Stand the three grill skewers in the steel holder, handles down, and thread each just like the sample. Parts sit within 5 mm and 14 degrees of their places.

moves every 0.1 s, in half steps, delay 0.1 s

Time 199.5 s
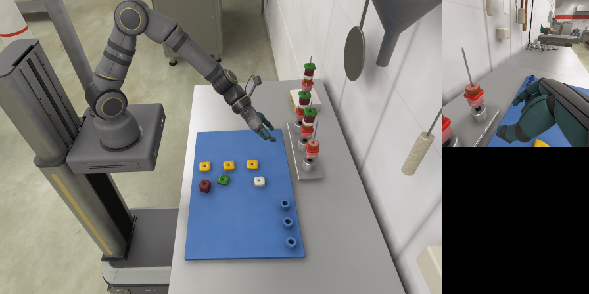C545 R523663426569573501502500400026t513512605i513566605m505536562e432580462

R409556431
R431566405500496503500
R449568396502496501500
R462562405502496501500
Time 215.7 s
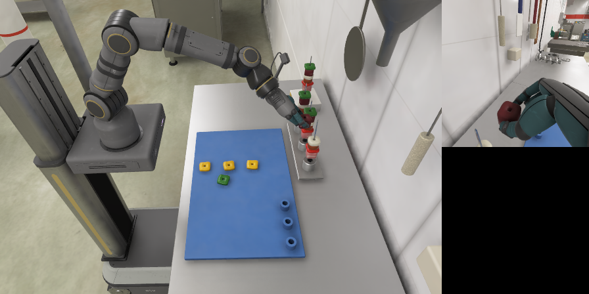C545 R544634410568573505506501400016t513519604i513558605m506537553e433579434

R505494522
hold
hold
hold
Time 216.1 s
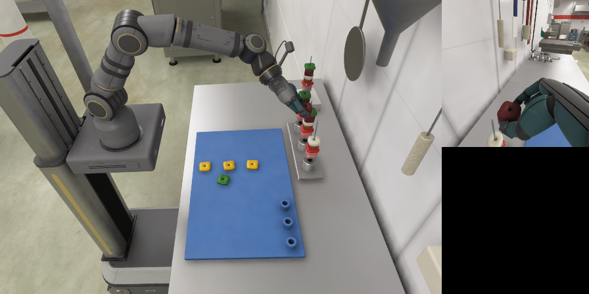C545 R545632416568573500499501400016t513519604i513558605m506537553e436580437

hold
hold
R500500497
hold
R500500497
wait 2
R504500498
R521502497
R539504497
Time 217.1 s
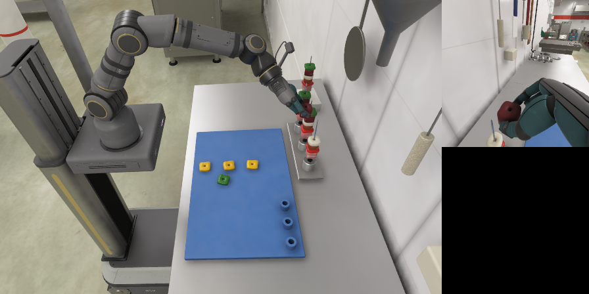C545 R545632416568573500499501400016t513519604i513558605m506537553e436580436

R552508497
R552512497
R535516498
R517520499
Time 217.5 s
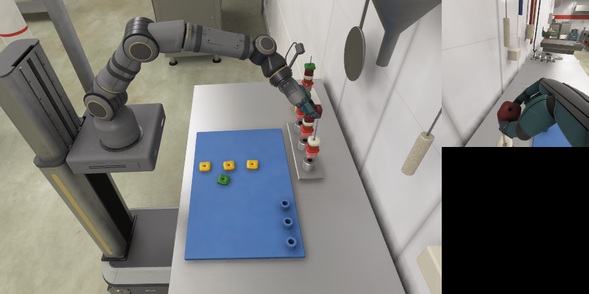C545 R553633415568574500499501400016t513519604i513558605m506537553e443586436

R504526498
R500532497
R498550499
R498568499
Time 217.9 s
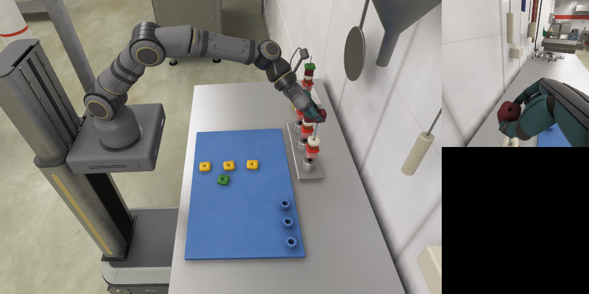C545 R555638415568573500499501400016t513519604i513558605m506537553e445588436

R500580500t502508499
R500582500
R500564500
R498542499
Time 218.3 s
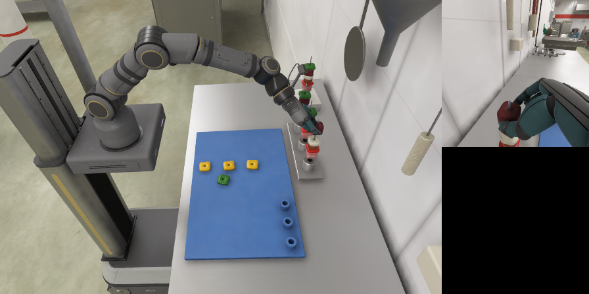C545 R555650415568573500499501400016t514519604i513558605m506537553e448591436

R498520499
hold
hold
hold
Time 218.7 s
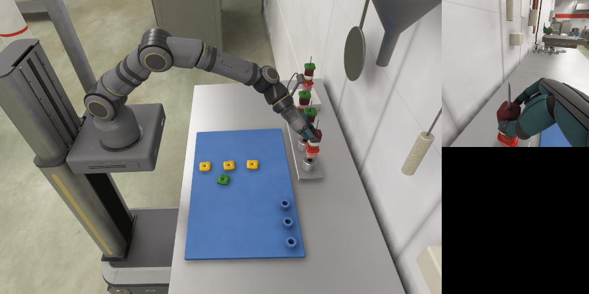C545 R555656415568573500499501400016t514519605i513558605m506537553e449593436

Rt500509498
hold
R500498500
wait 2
R500500500t499504499i500496499
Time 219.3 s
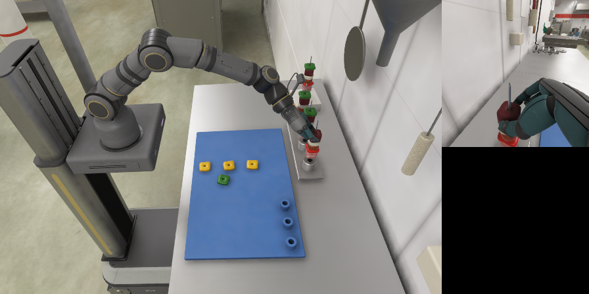C545 R555656415568573500499501400016t514519604i513558605m506537553e449593436

Rt501500500i500499500
Rt500499500i500501500
Rt500499500i500502500
Rt500498500i500502500
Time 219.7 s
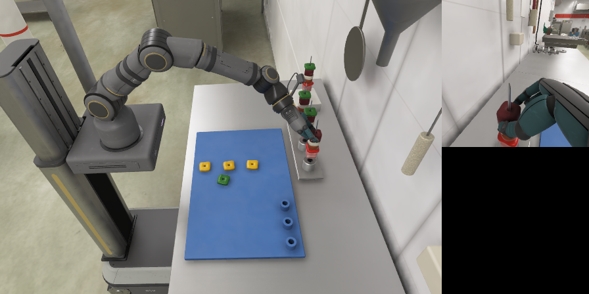C545 R555656416568573500499501400018t514518605i513560605m506537553e449593436

Rt500497500i500503500
R498500499t499493500i500507500m500499504
R493500499m500499506
R473496498m500499507
R448488493500498500500m500500505
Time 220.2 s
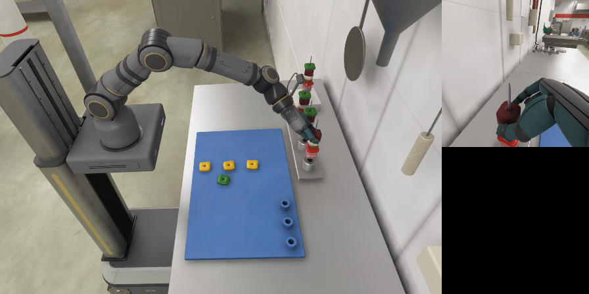C545 R555656416568573500499501400026t513512605i513566605m506536556e449593436

R434478476502490504500m500500504
R432472456504478508500
R440474441507466511500
R442482438507460511500
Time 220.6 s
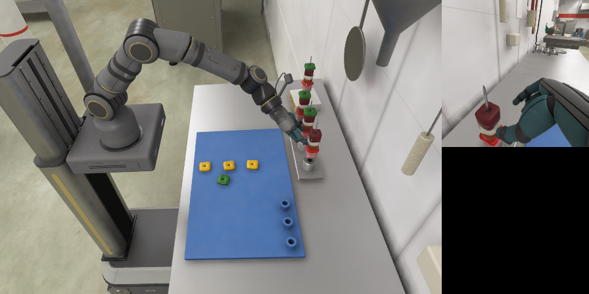C545 R545653412567575504505501400029t513510605i513567605m506536561e441584435

R441494442505456507500
R436504451503456505500m500500501
R431516460503454503500
R428526468502454501500
